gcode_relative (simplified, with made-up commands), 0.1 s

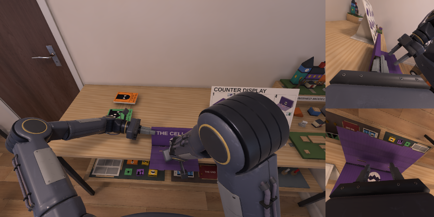R 417 -29 826, 41 5 -91, -35 93 -11, 57. L 506 79 876, -4 -99 -16, -97 0 23, 2. Base. Camera 54 6 1481, 72 4 -70, 6 -100 0

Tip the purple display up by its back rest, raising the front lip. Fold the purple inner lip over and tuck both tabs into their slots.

T1 G91 G1 X-3.8 Y1.0 Z7.5 A1.8 B1.4 C4.2 S25.4
T2 G91 G1 X0.0 Y0.0 Z0.0 A0.0 B0.0 C0.0 S0.2
